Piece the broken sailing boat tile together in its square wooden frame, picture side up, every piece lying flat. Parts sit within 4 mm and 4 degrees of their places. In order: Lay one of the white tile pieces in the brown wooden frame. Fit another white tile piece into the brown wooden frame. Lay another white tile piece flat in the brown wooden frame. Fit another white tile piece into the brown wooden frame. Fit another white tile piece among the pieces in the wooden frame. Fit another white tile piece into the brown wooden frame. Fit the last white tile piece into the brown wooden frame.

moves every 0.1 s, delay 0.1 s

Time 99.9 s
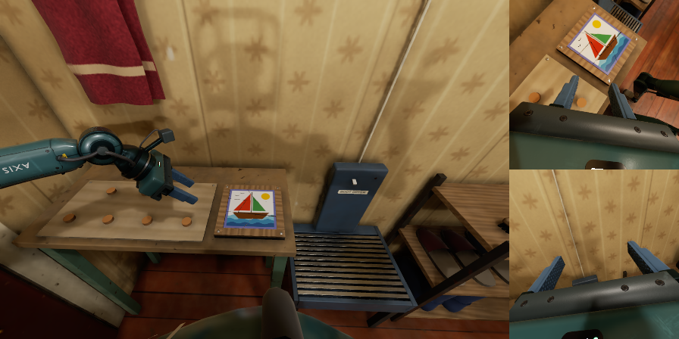C540 R614507304521507597597491479110e628572233 L459594339555580523537501407053e374543276 E506540

done
